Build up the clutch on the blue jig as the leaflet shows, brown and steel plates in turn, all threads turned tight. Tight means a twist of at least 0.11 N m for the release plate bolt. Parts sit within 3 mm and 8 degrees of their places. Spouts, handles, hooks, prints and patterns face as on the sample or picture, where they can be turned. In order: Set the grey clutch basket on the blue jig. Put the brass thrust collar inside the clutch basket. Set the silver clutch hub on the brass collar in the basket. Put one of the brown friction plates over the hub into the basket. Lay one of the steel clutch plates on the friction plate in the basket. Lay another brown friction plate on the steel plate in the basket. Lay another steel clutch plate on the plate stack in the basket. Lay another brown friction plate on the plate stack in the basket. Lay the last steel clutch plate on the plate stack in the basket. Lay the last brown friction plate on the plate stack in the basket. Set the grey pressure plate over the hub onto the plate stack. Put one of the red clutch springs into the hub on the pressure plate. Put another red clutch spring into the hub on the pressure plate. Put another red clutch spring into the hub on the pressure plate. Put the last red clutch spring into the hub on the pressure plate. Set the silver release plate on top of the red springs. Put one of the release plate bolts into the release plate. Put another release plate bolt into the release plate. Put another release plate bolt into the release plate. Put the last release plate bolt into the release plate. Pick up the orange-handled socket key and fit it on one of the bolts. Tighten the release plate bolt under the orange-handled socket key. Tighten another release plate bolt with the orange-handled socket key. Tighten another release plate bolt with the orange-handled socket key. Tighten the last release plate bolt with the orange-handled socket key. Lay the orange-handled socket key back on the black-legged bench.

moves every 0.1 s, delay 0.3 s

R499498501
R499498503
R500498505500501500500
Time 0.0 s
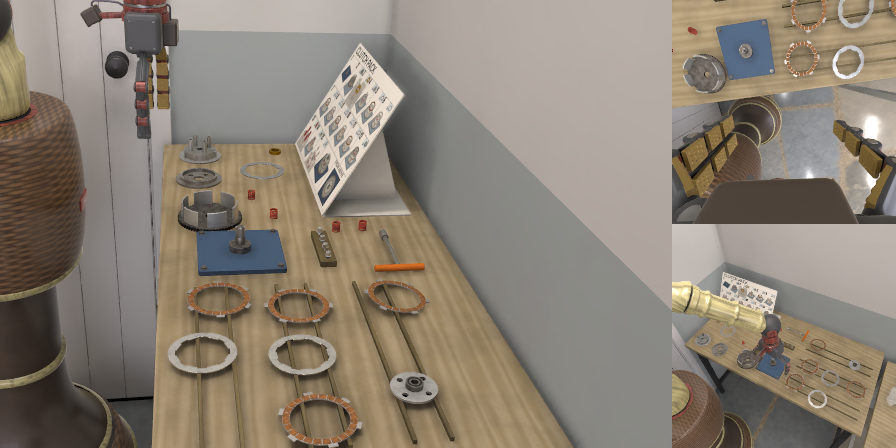C526 R435607550500600499508499400132e365481603

R500503512500504500500
R502510521500507500500
R504520532500509500500
R505529542500512500500
R506537547500514500500
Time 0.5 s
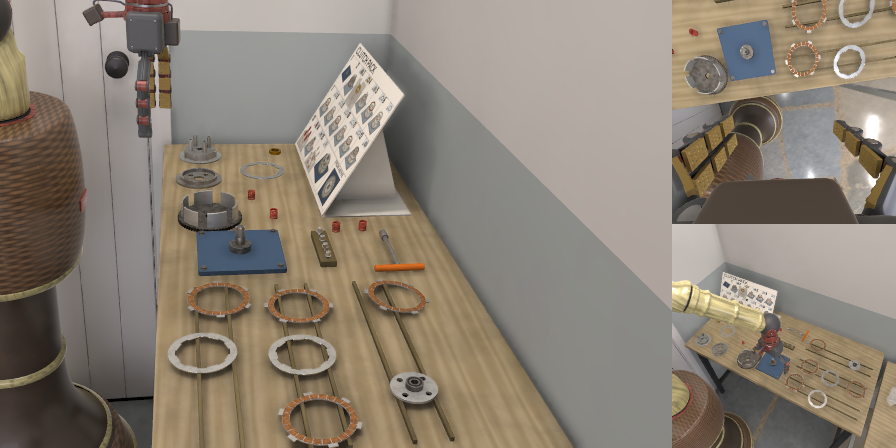C526 R436608553500600500505500400132e365481604

R506540549500515499500
R506541549500515499500
R506541550501515499500
R506541549501514499500
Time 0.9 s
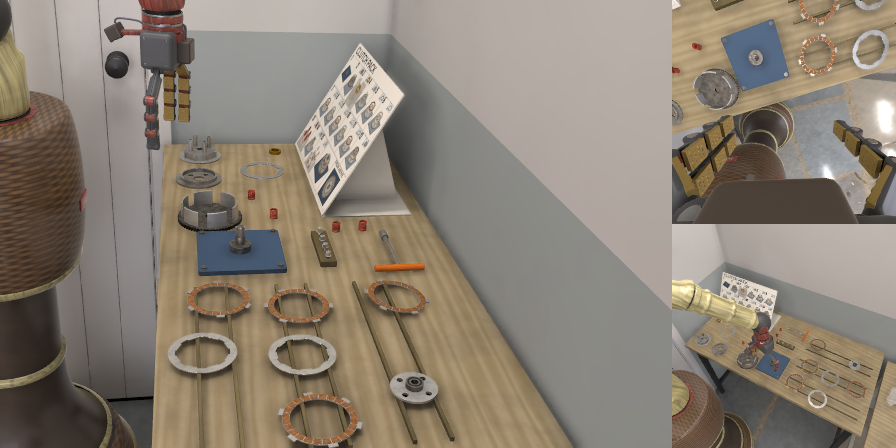C526 R439621570499600499487499401132e371483607

R506542549501514499500
R506542549501515499500
R507541549501515499500
R506538546501514499500
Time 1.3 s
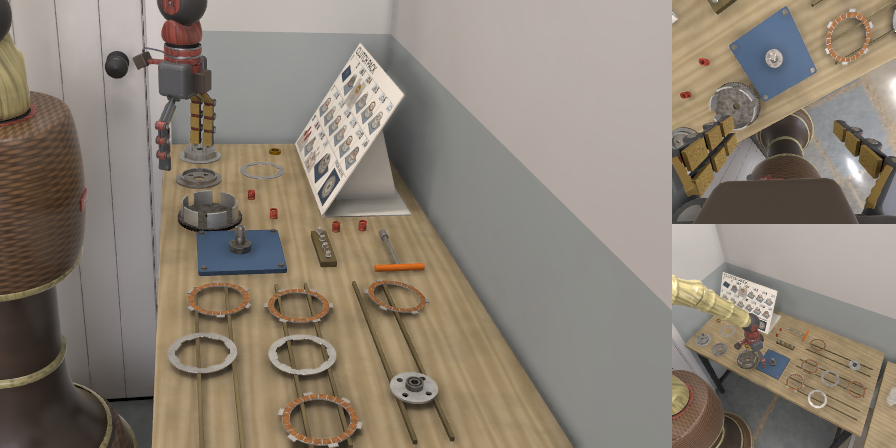C526 R443639590499600499466498406132e382489610

R505533540501512499500
R504525530501509499500
R502516520502506499500
R501508510502503499500
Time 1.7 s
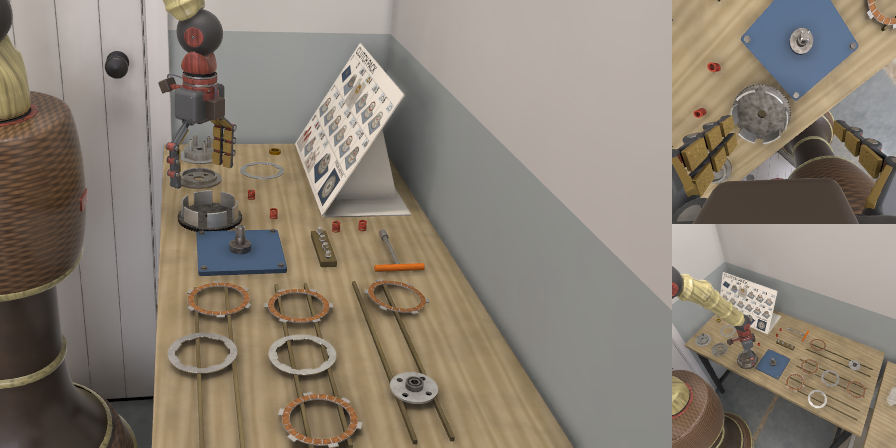C526 R447656609499600499447498415132e395498617

R499502503501501499500
hold
hold
hold
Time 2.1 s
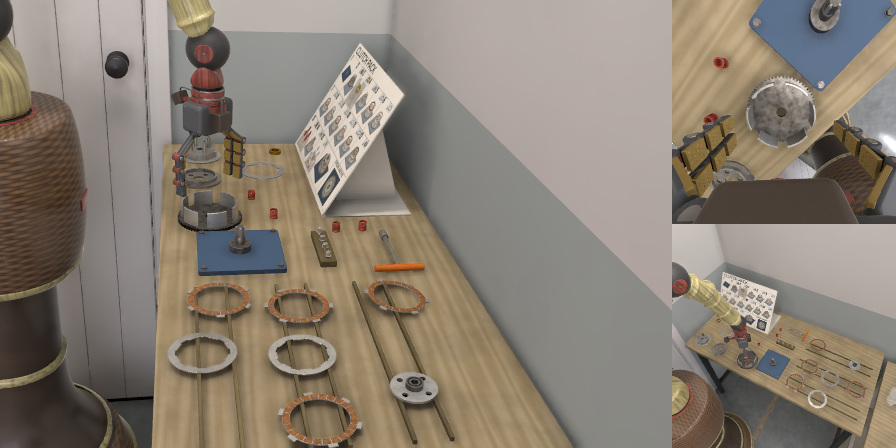C526 R448662617500600500441499420132e399501620

R500499500
hold
hold
R499498499
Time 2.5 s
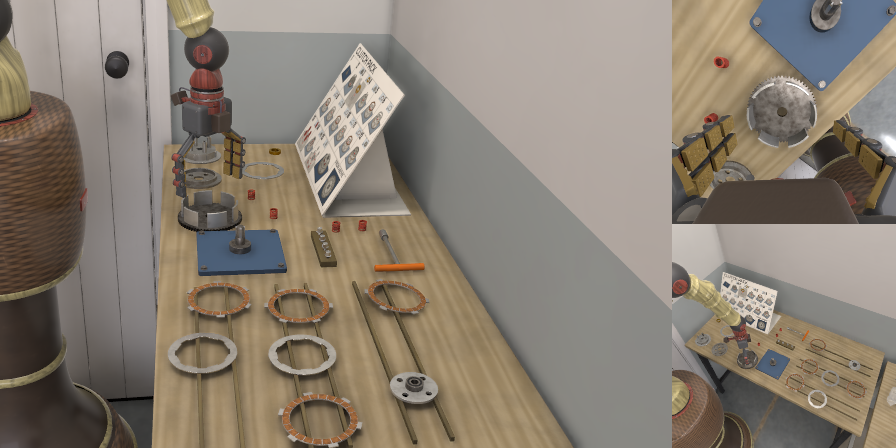C526 R448662617500600500441500420132e399501620

hold
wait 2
R499501500
R500505500
R500511501
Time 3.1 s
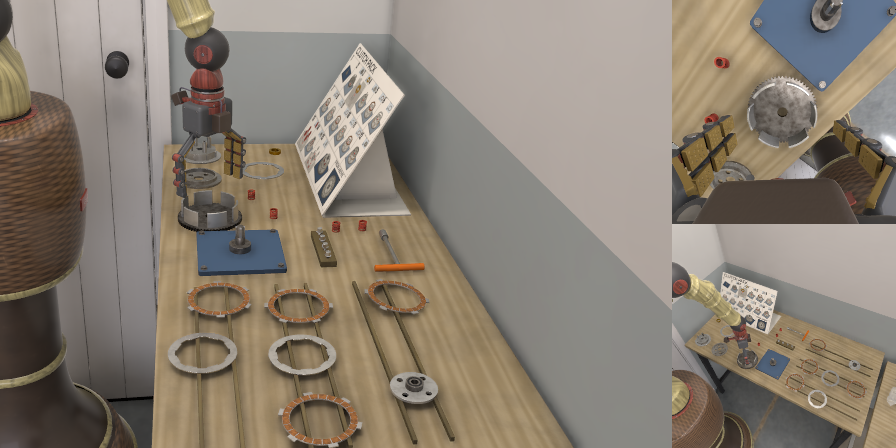C526 R449662617500600500441500420132e399501619

R500514501
R500516500
R500515499
R499511499
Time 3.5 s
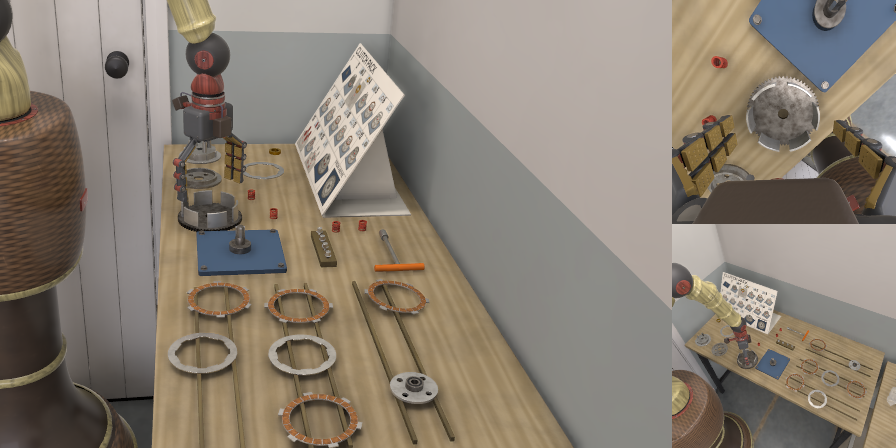C526 R449667618500600500441500420132e402504620

R499506500
R499501500
hold
R499499499
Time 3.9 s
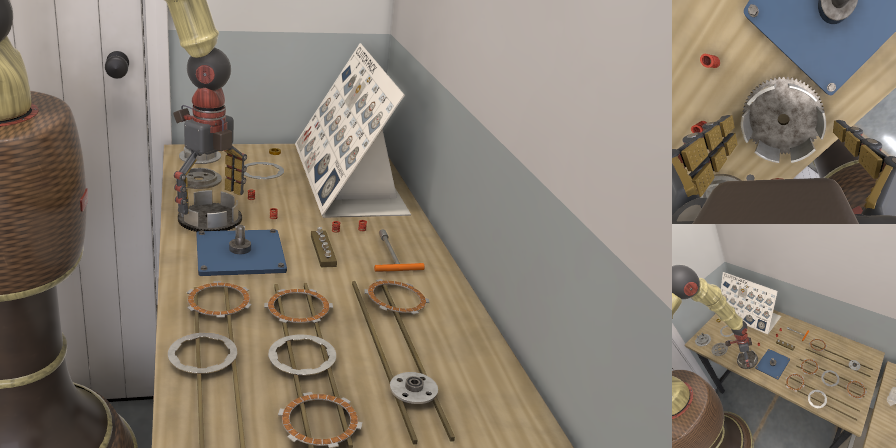C526 R449672618500600500441500420132e406507619

R499499499500500500473
hold
hold
hold
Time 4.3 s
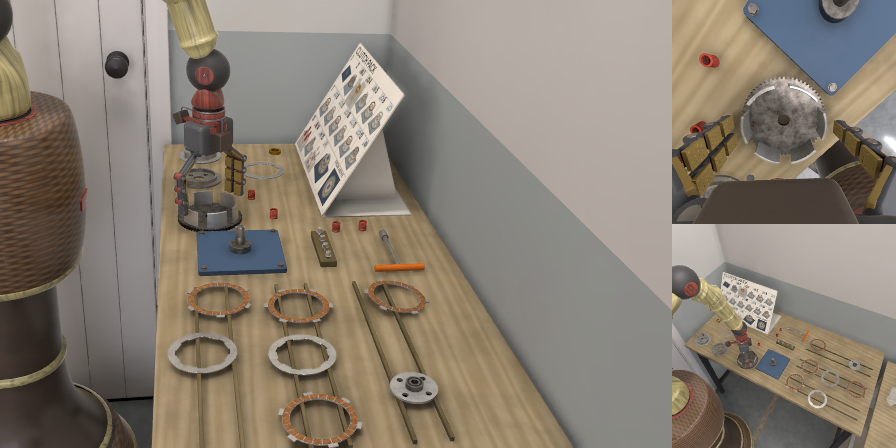C526 R449672617500600500441500420132e406507619

hold
hold
hold
hold
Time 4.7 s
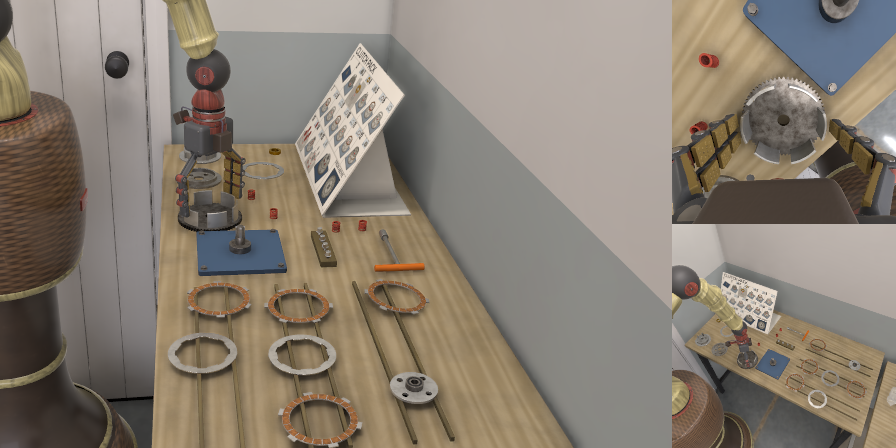C526 R449672617500600500441500420116e406507619

hold
hold
hold
hold
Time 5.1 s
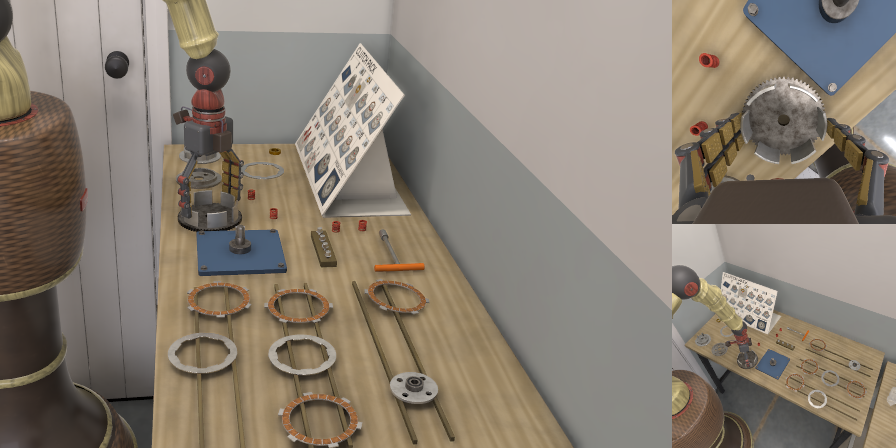C526 R449672618500600500441500420114e406507619

R500495499
R500489498
R503479494500499500500
R507468489500497500500
R511459481500496499500
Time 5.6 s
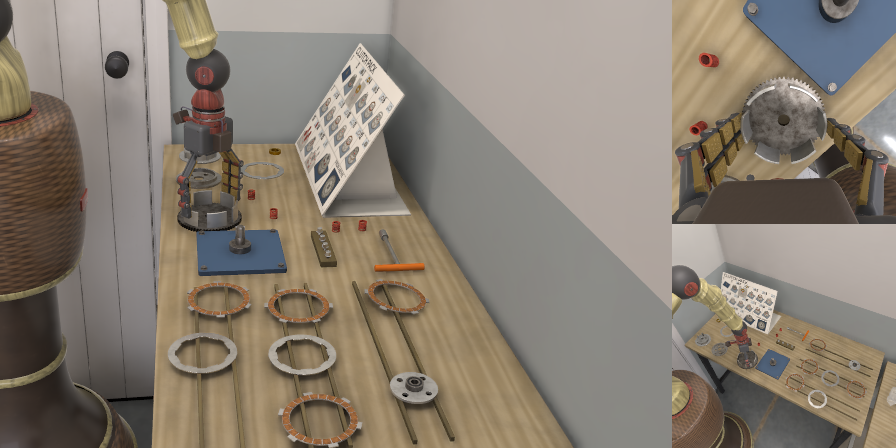C526 R449672617500600500441500420113e405507619

R515452473500494499500
R520456465500493499500
R523465460500491500500
R524482456500490500500
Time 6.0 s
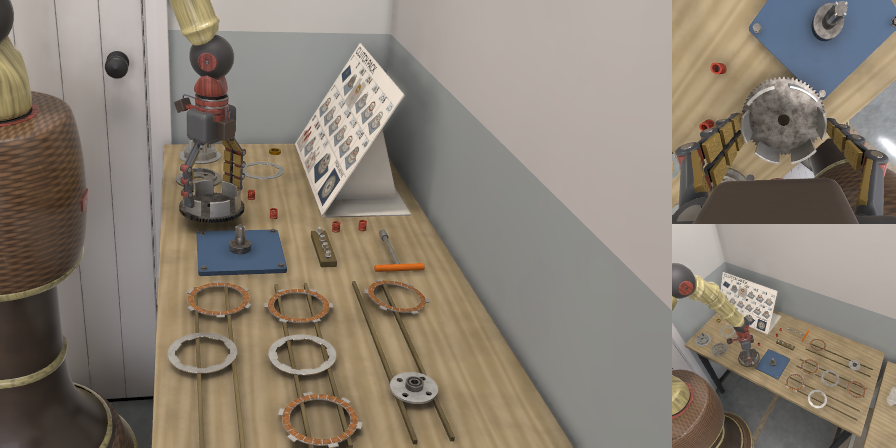C526 R452661612500600500444500417113e398499616

R526494455499490499500
R523504459499492499500
R518508466499493499500
R512507476499495499500
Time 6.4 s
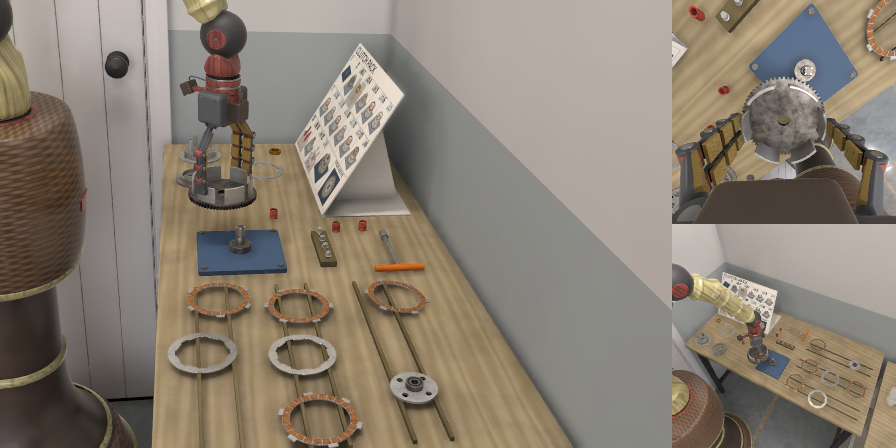C526 R460651595499600501456500410113e399499608

R508502485499496499500
R504497494
hold
hold
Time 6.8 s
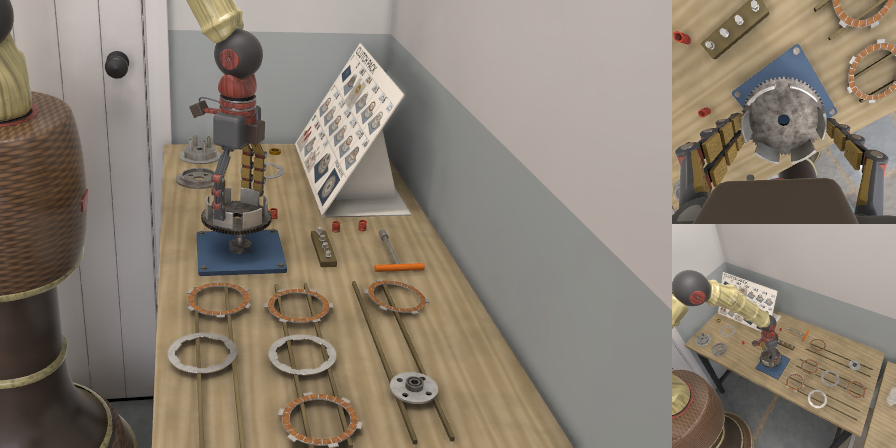C526 R467656582499600500464500407113e404504602

hold
hold
hold
hold
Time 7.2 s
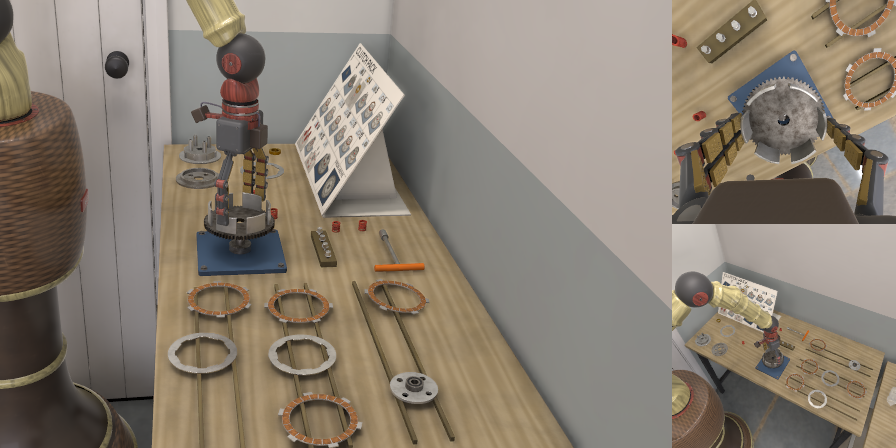C526 R468656581500600500466500406113e405505601

R499493501
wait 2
R498495501
hold
R499495501
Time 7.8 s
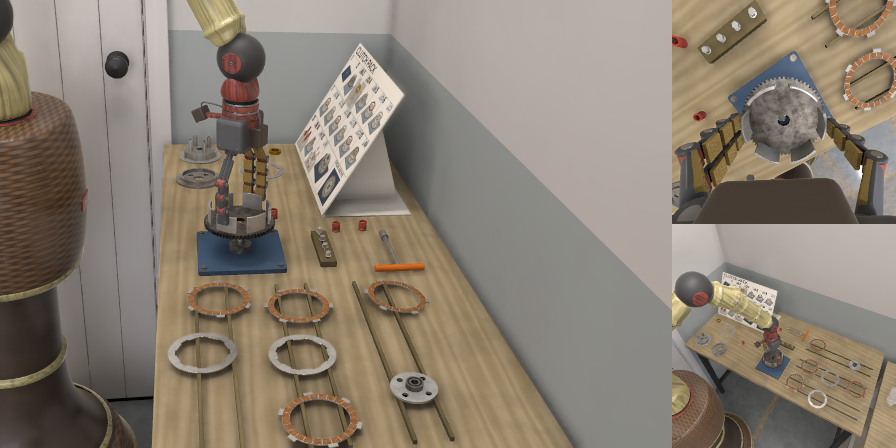C526 R468656581500600500466500406113e405504601

R500495501
R500497502
R499498502
R499499503
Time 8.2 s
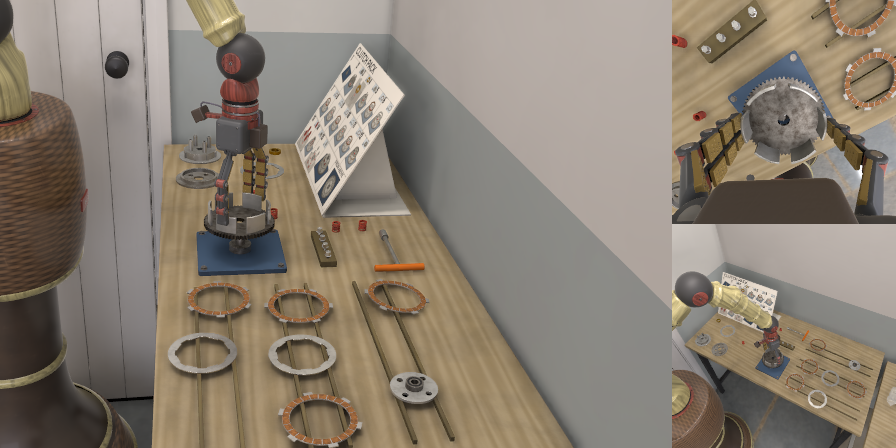C526 R468656581500600500466500406113e405505601

R499499502
R499499502
R499498501
R499497501
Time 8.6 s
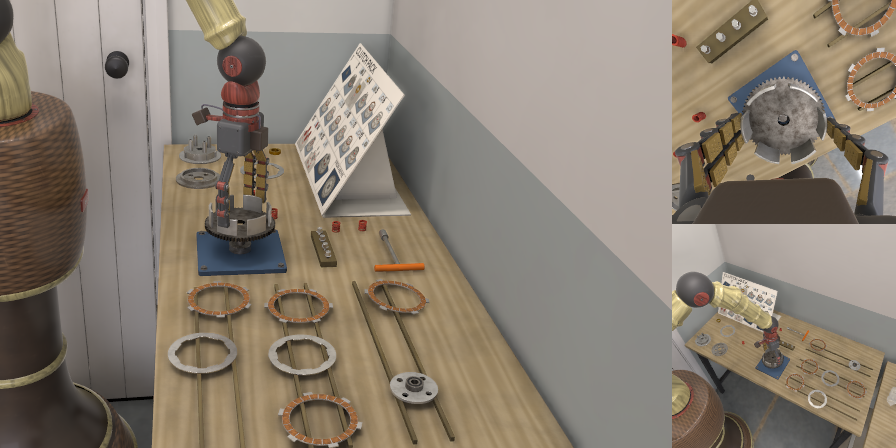C526 R468658581500600500466500406113e406506601

hold
hold
hold
R499496501
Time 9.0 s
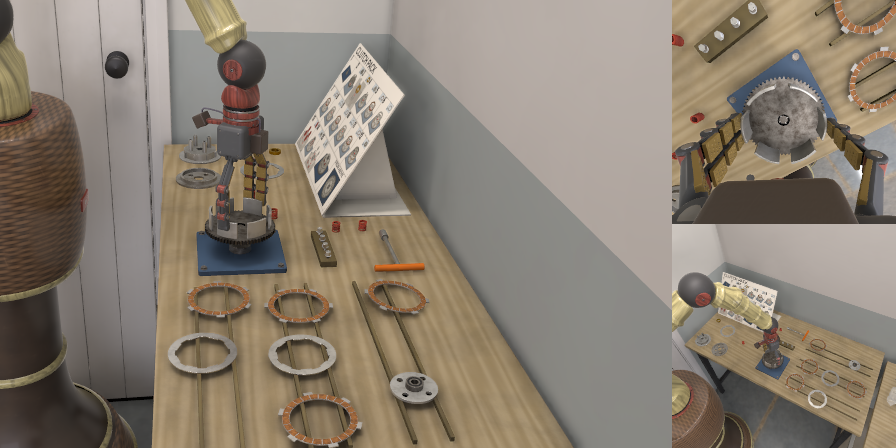C526 R468659582500600500466500406113e406506601

R499499500
R499503500
R499506501
R499508501
R498508501
R499505501
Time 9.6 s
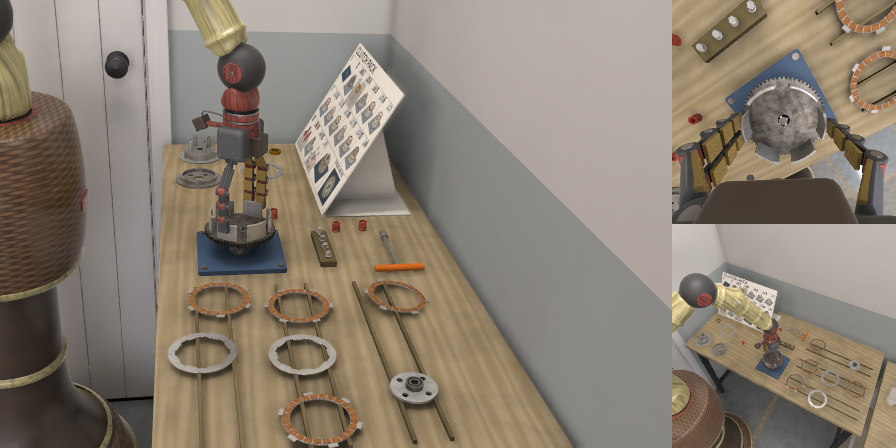C526 R468661581500600500466500406113e408508601

R499500501
R499496501
hold
hold
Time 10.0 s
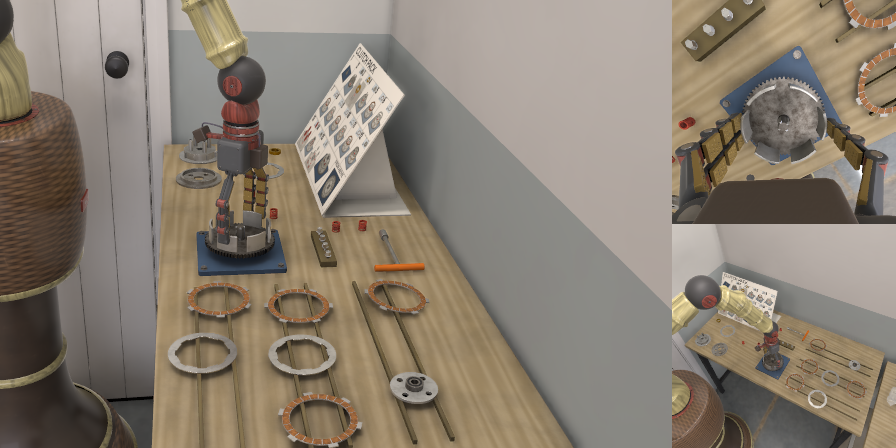C526 R468666581500600500466500406113e410511600

hold
R499499500500500500511
hold
hold
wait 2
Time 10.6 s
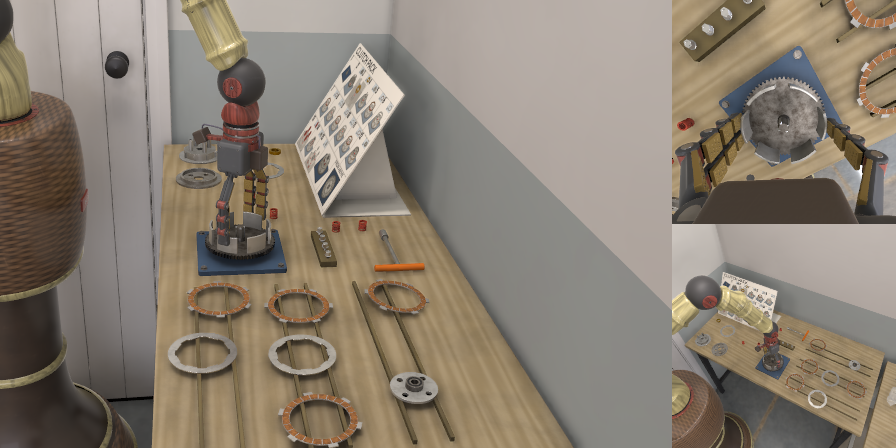C526 R468667581500600499466500406113e410511600

hold
hold
hold
hold
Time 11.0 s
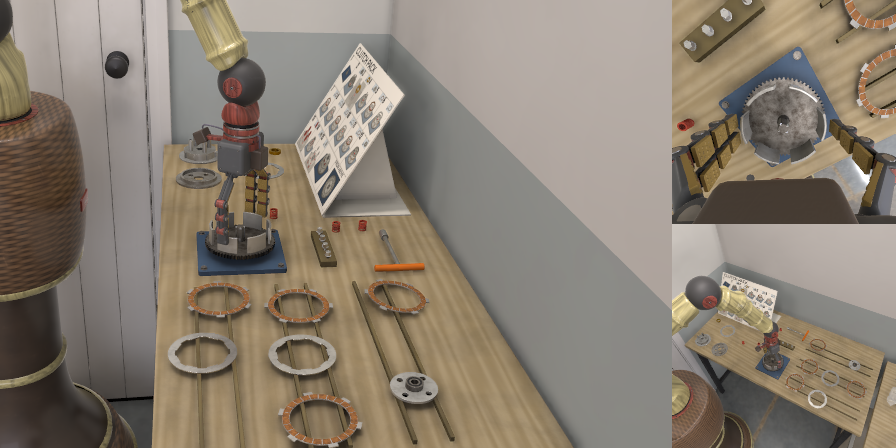C526 R468667581500600500466500406125e411511600

hold
R498499501
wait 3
R499493501
R499487501
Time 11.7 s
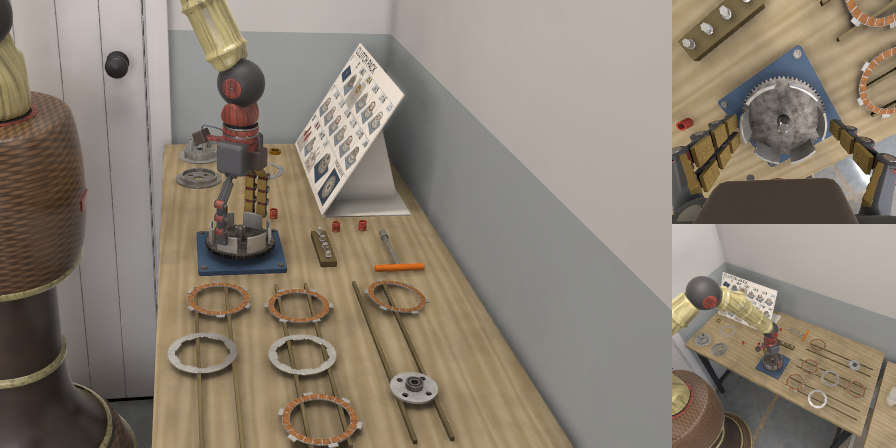C526 R468667582500600500466500406125e411511600

R499479504
R499475510500500500460
R499476523500499500460
R499482536500498500460
R500492550500497500500
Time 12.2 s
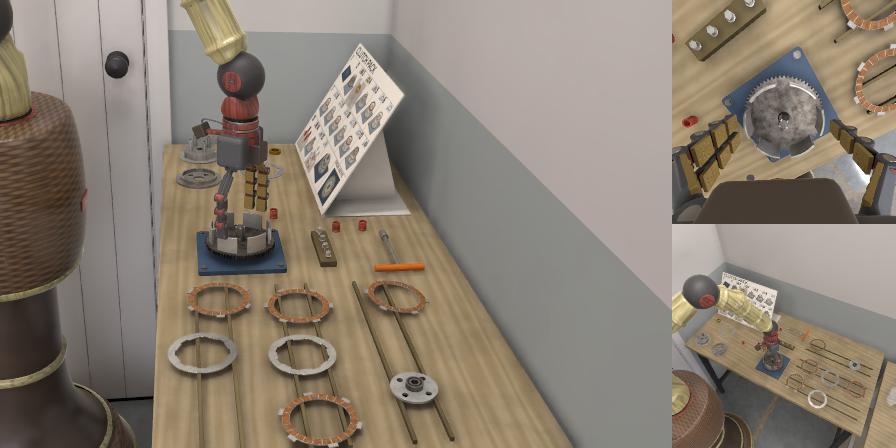C526 R468661582500600500466500406125e407507602

R501500560
R500505565501497501500
R500505566501497500460
R500505566501497500460
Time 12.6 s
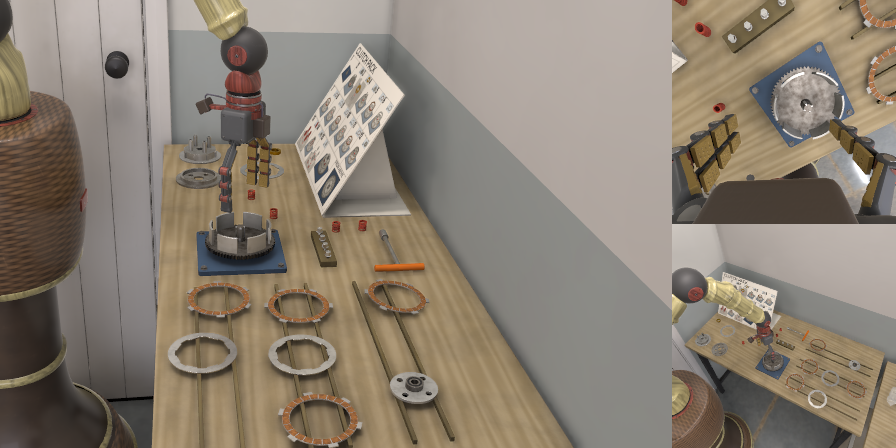C526 R469656599500600499468499405121e406504612

R500505566501497500460
R500505566501496500460
R501505566502497500461
R500505565502497500500
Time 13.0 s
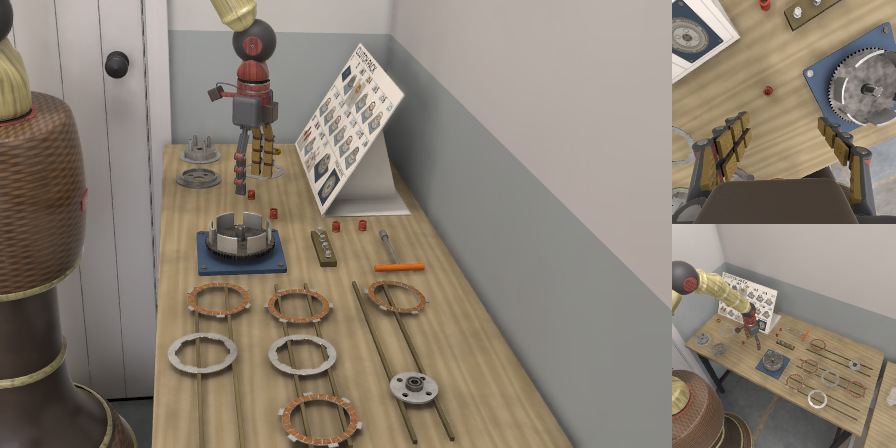C526 R470659626500600498472498404088e408505627

R501505565502497500500
R501505565501497499500
R501505565501497499500
R501505565501497500500
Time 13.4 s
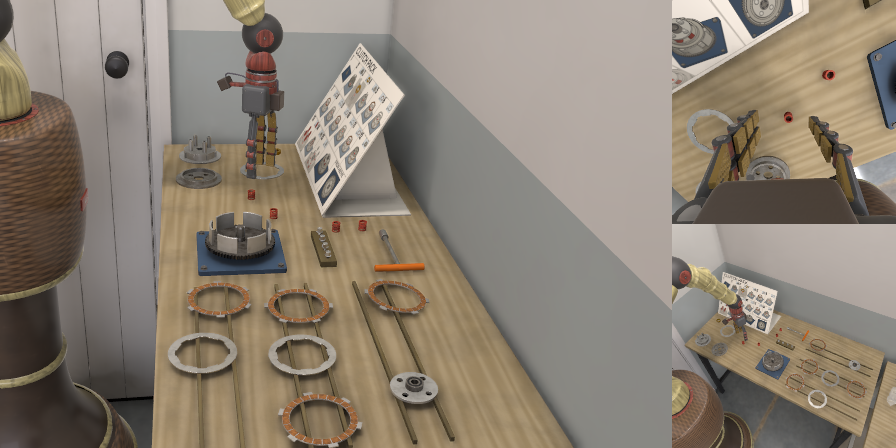C526 R472661654500600499476499403064e410509641

R501505566502497500500
R501505565502497500500
R501505564501497500500
R501504558501497500500
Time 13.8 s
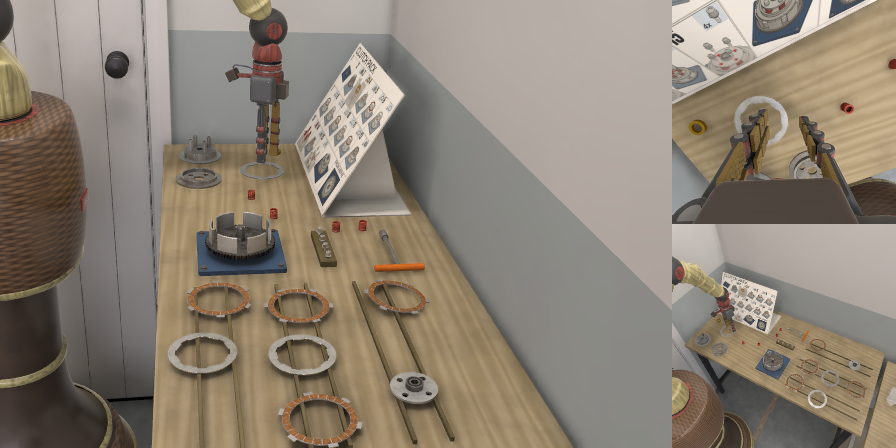C526 R473664681500600499480499402045e411515656

R500504550
R501501535502498499500
R500500521
R500499508
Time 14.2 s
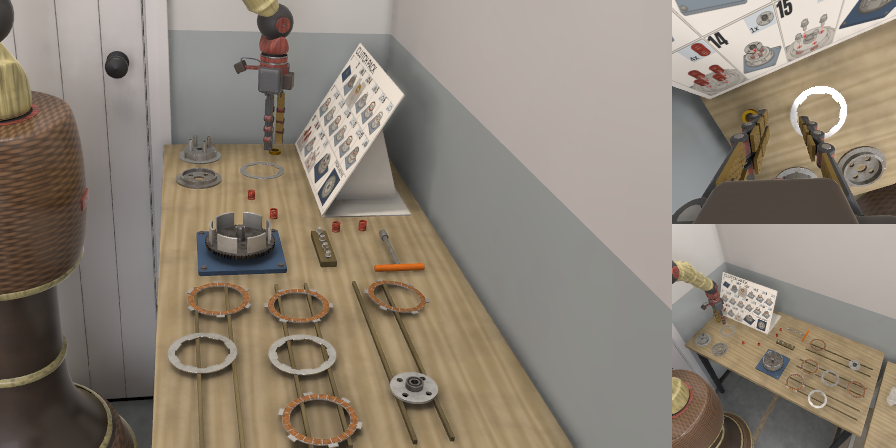C526 R475667707499600499484499401045e412522669

R500498502501500500500
hold
hold
hold
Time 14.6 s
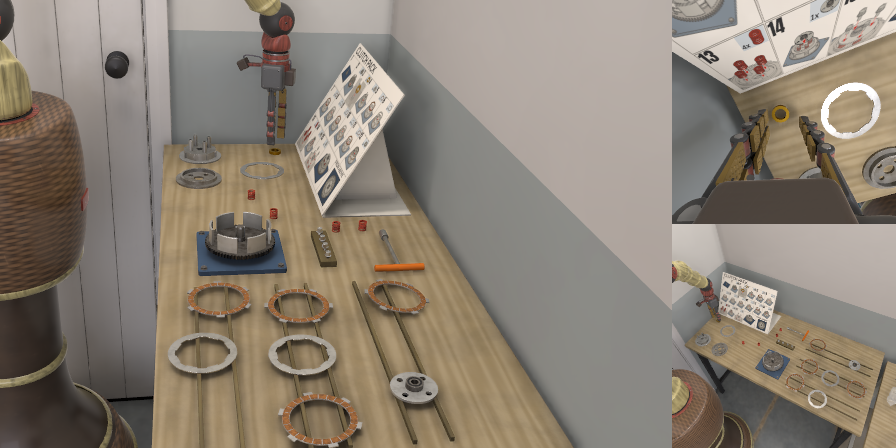C526 R475667715500600500486500401045e412524672

hold
R499498498
R499498497
hold
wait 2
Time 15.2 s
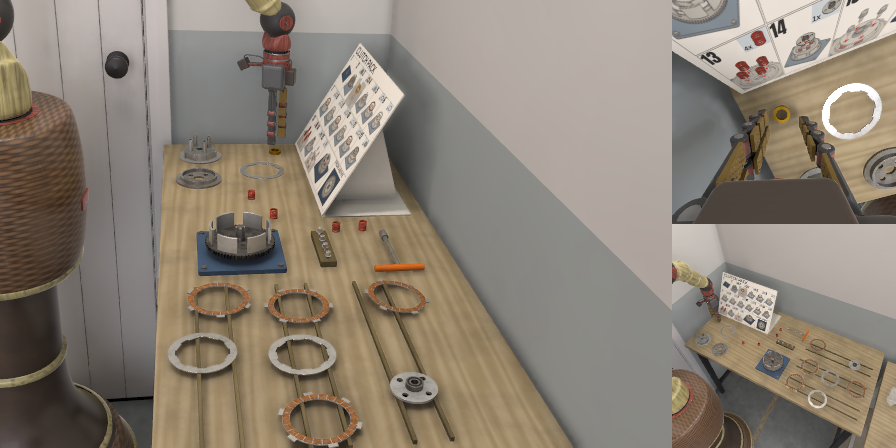C526 R475667715500600500486500401045e412524672

R500500500
R500503500
R501508501
R501511502
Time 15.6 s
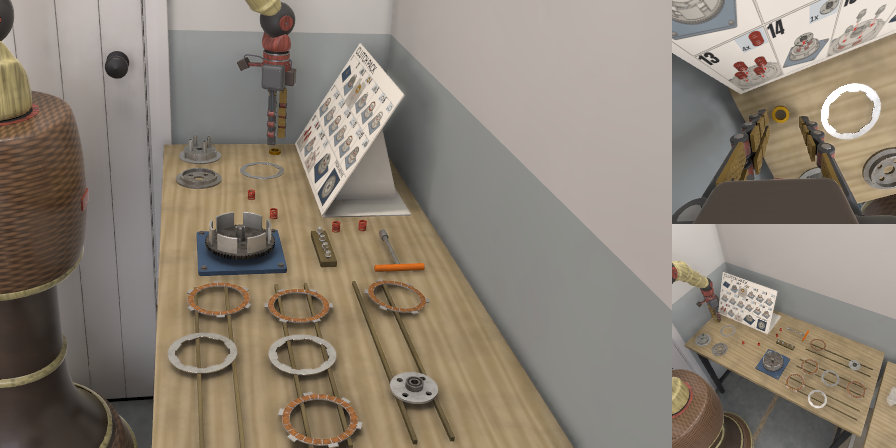C526 R475667715500600500486500401045e412525672

R500512502
R499511501
R499508499
R499505499
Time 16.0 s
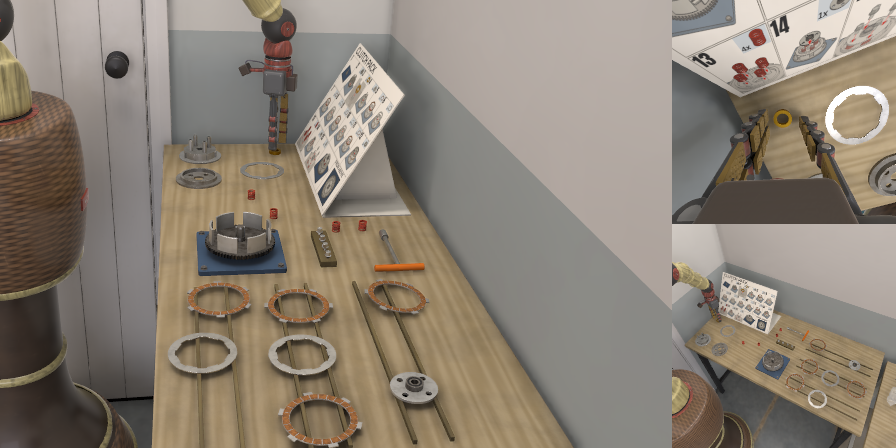C526 R476672716500600500486500401045e414528674

hold
R499499499
R499498499500500500479
hold
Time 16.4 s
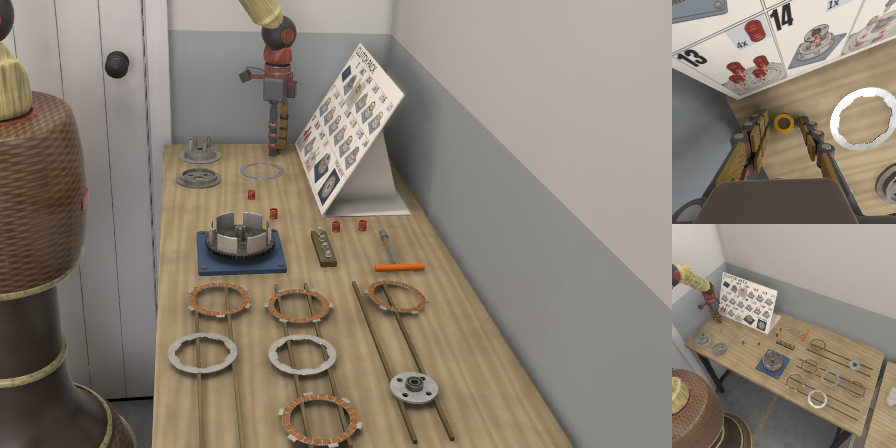C526 R476675716500600500486500401045e415530674

hold
hold
hold
hold
hold
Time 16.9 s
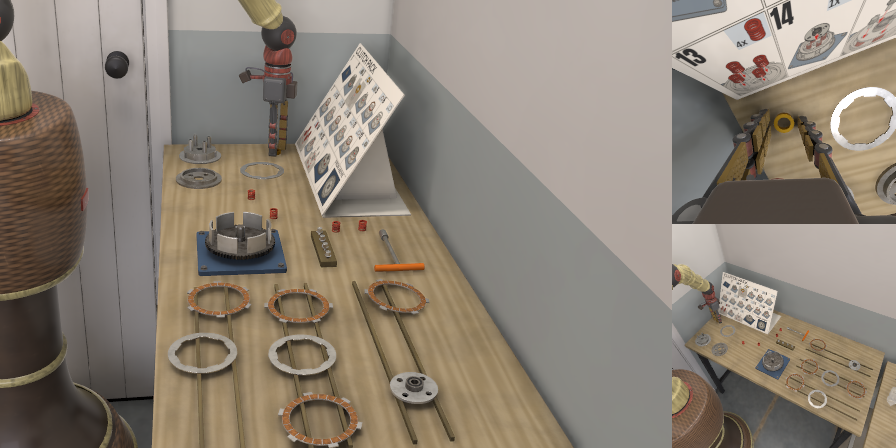C526 R476675716500600500486500401033e415530674

hold
R499498499500500500495
hold
hold
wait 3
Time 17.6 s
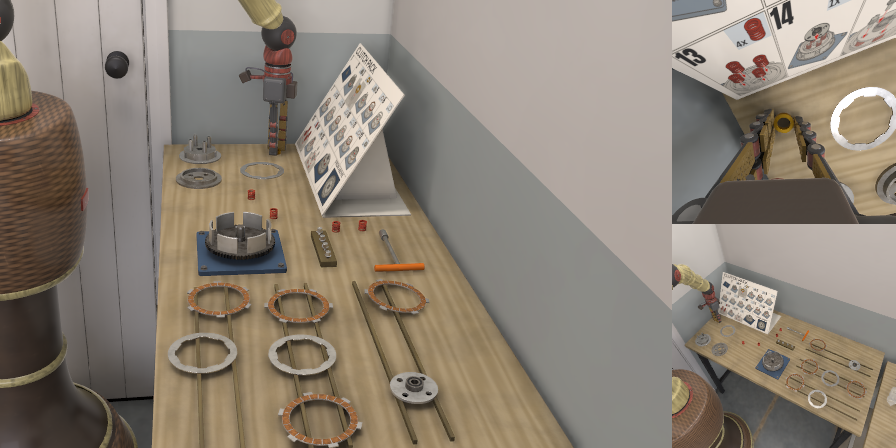C526 R476675716500600500486500401028e415530674

R500493498
R499488496
R499482489
R498480479
R499480464
R499482451
R498486442
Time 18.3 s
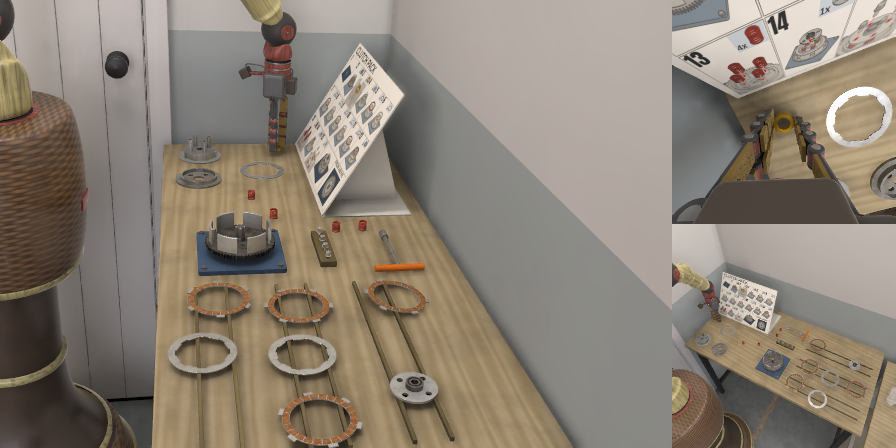C526 R476671714500600500486500401028e413525671

R497489437
R497491435
R498490435
R498490434
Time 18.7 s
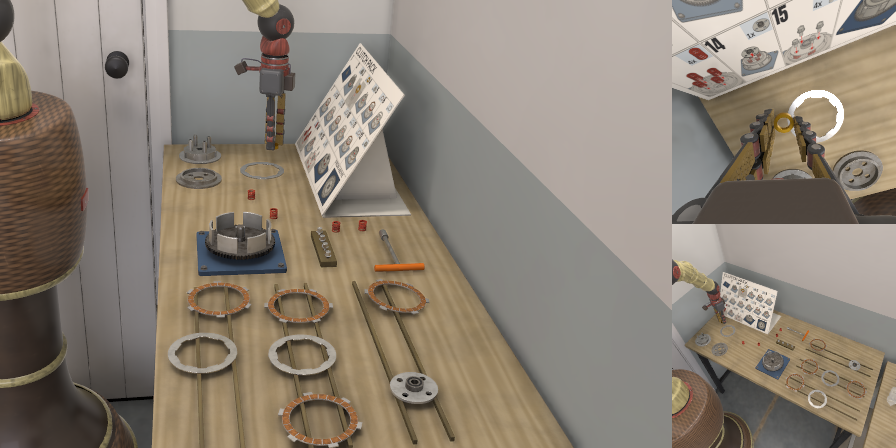C526 R475665693500600501486501401028e411516658

R497490434
R498490434
R498490435
R498490435
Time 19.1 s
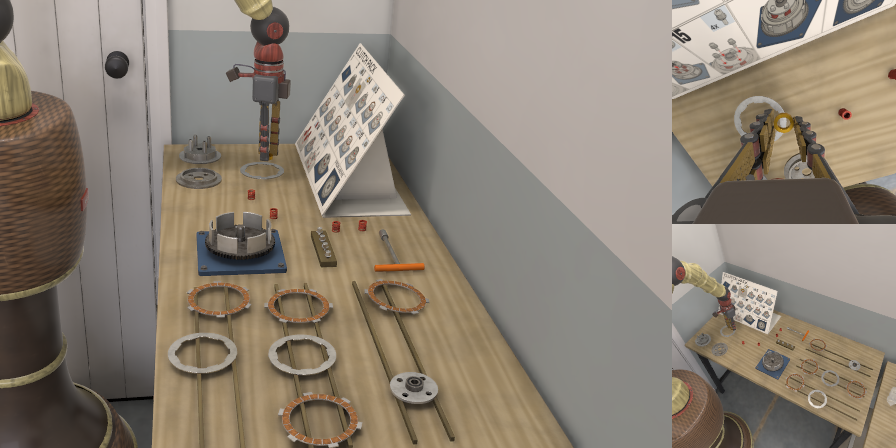C526 R473661666500600501486501401028e410509643

R498490435
R497490434
R498490434
R498491434
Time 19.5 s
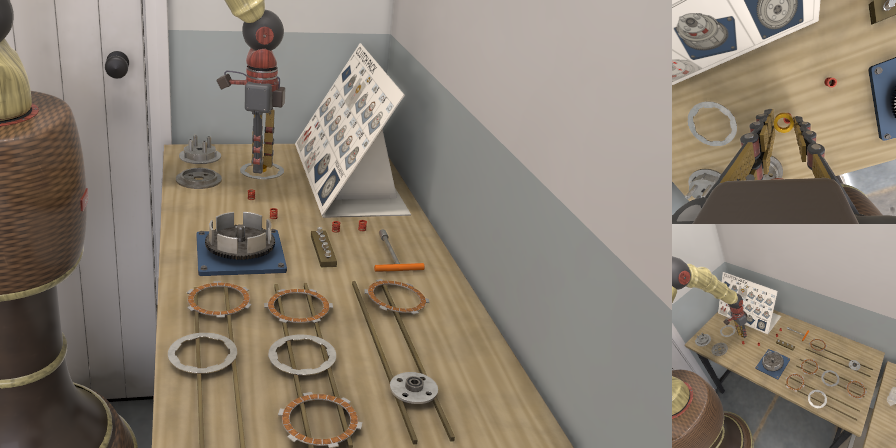C526 R472658640500600501486501401028e407505629

R499490435
R499490435
R499491436
R499497443
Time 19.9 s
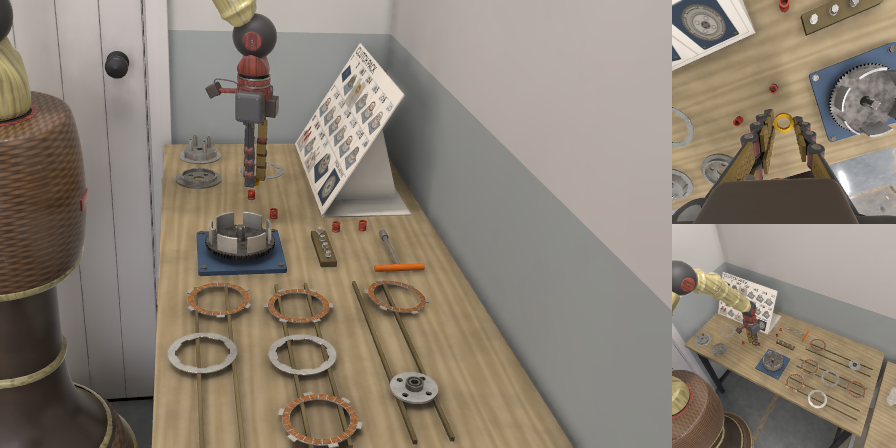C526 R470654613500600501486501401028e404503616

R499504454
R499511469
R500513482
R499513493
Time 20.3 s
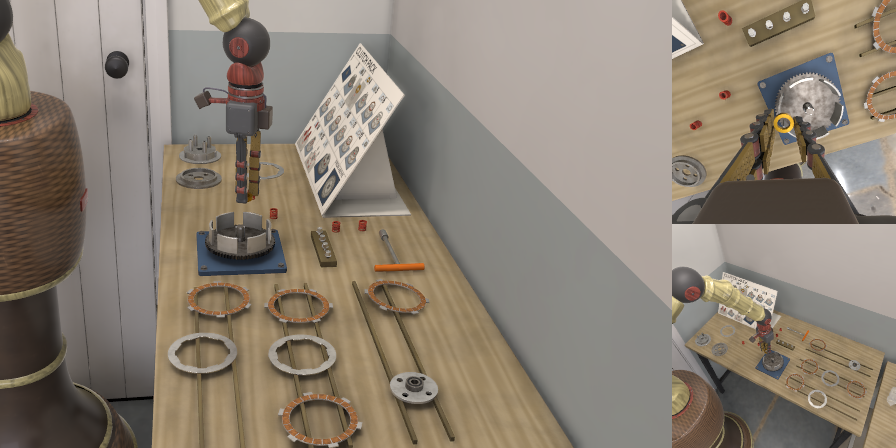C526 R469653588500600501486501401028e404503604

R499509499
R499504501
R499500501
hold
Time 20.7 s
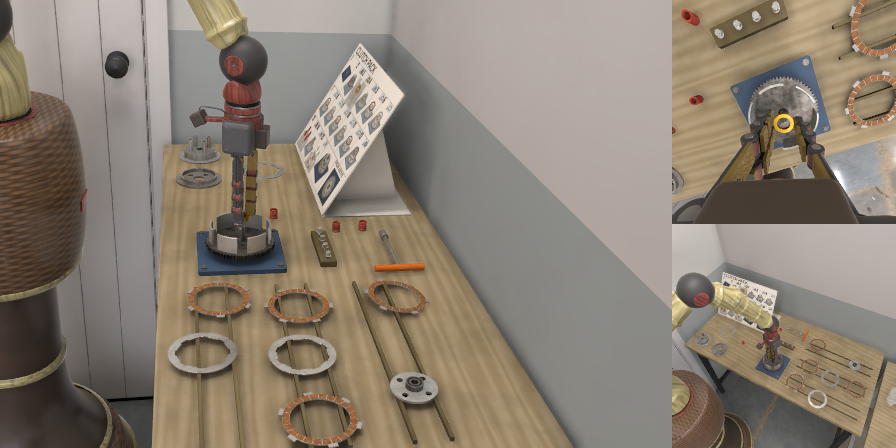C526 R468658581499600500486500401028e406507601

hold
hold
hold
R499498501
R499498502
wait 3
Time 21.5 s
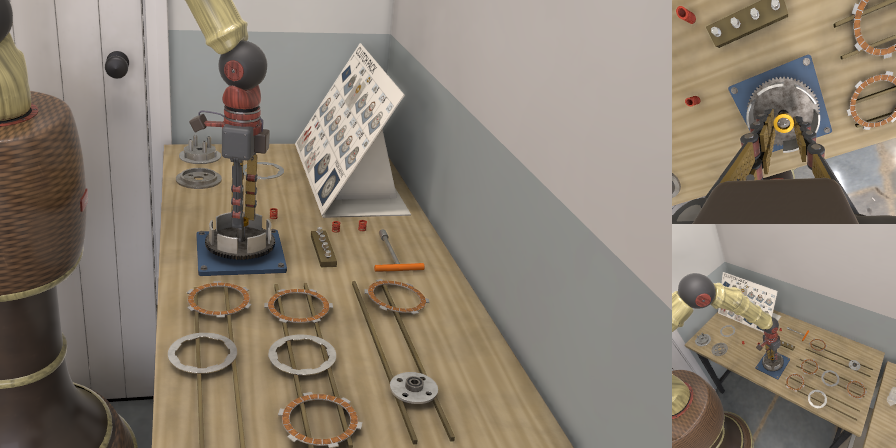C526 R468659581500600499486499401028e407507601

R499499501
R499501501
R499502500
R499504500
R499506500
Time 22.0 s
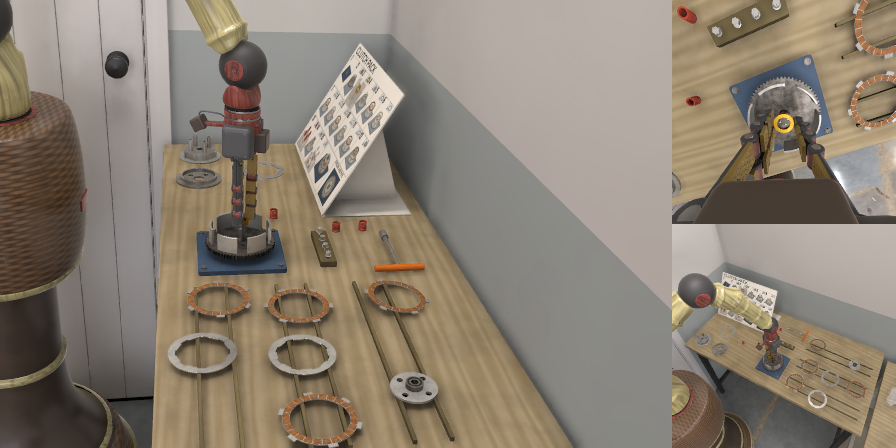C526 R468660582500600500486499401028e407507601

R498508501
R499510500
R499512500
R499510501
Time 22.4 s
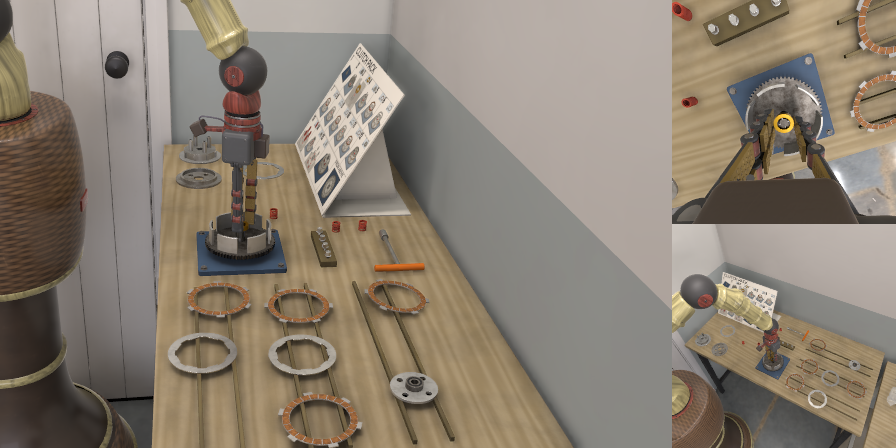C526 R468663582500600500486499401028e408509601

R498507501
hold
hold
hold
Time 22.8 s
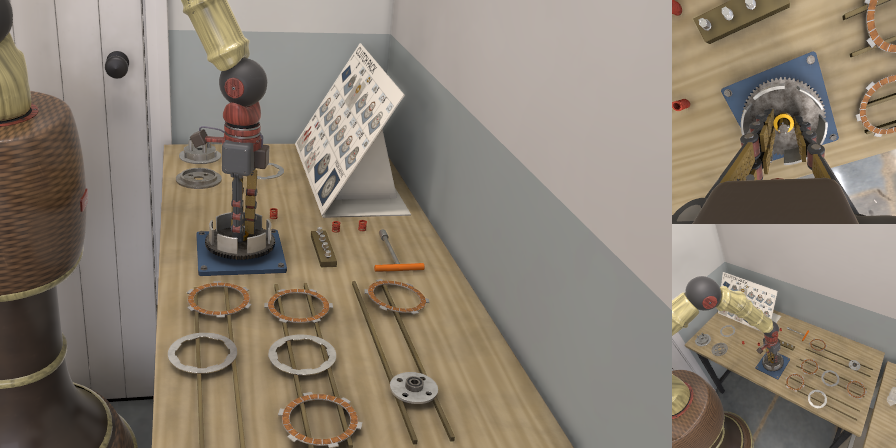C526 R468667582499600499486499401028e411512600

hold
R499499501500500500512
hold
hold
R499498500
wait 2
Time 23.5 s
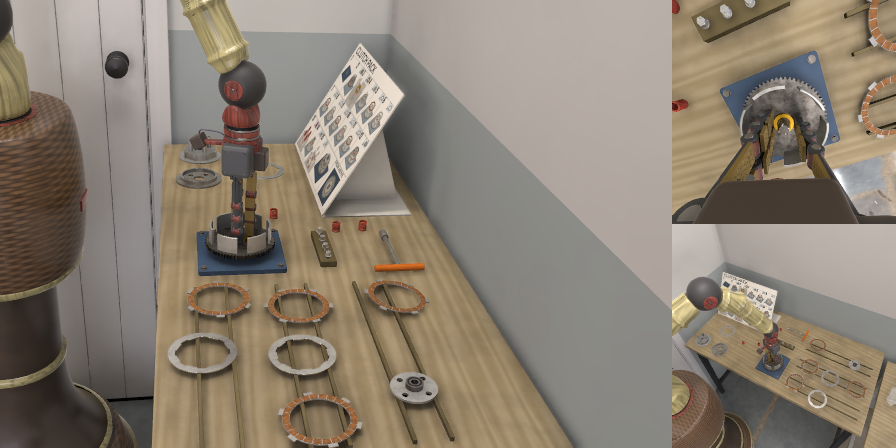C526 R468668582500600500486499401028e411512600

hold
hold
hold
hold
